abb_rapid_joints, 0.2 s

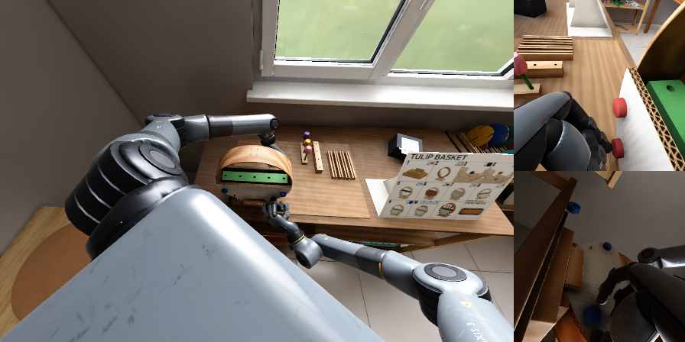R joints 52 15 -122 65 -103 -68 101, 359 157 89, 77 64 -5, -57 73 38, 19, tips 17 22 107, 26 71 109, 6 43 74, -13 40 66. L joints 28 57 -46 86 102 -67 -15, 461 239 87, -62 -22 -76, -64 69 33, 0, tips 24 -44 81, 24 -47 124, 6 -44 75, -13 -40 67. Torso joints 735. Base. Head 40 58. Camera 103 44 735, 41 34 -84, 64 -77 0
T_ROB_R: MoveAbsJ [52.4,14.9,-122.4,65.4,-103.1,-67.7,100.8], vmax, fine, tool0;
T_ROB_R: g_MoveTo 18.9;
T_ROB_R: Set_thumb [16.9,21.7,107.3];
T_ROB_R: Set_index [26.2,70.9,109.1];
T_ROB_R: Set_middle [5.6,43.4,74.5];
T_ROB_R: Set_ring [-13.1,40.2,66.2];
T_ROB_L: MoveAbsJ [28.2,57.4,-46.4,86.0,101.7,-66.8,-14.9], vmax, fine, tool0;
T_ROB_L: g_MoveTo 0.0;
T_ROB_L: Set_thumb [23.6,-43.9,80.6];
T_ROB_L: Set_index [23.5,-47.4,123.9];
T_ROB_L: Set_middle [5.6,-43.6,75.2];
T_ROB_L: Set_ring [-13.1,-40.0,67.0];
Set_torso [734.6];
Set_base [0.0,0.0,0.0];
Set_head [39.6,57.6];

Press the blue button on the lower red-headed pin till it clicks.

T_ROB_R: MoveAbsJ [52.7,15.5,-122.7,64.3,-103.8,-68.5,102.6], vmax, fine, tool0;
T_ROB_R: g_MoveTo 19.1;
T_ROB_R: Set_thumb [17.0,21.7,107.3];
T_ROB_R: Set_index [25.9,70.8,109.1];
T_ROB_R: Set_middle [5.6,43.5,74.9];
T_ROB_R: Set_ring [-13.1,40.2,66.7];
T_ROB_L: Set_thumb [24.5,-43.8,80.3];
T_ROB_L: Set_index [23.6,-46.8,124.1];
T_ROB_L: Set_middle [5.6,-43.3,75.5];
T_ROB_L: Set_ring [-13.0,-40.0,66.9];
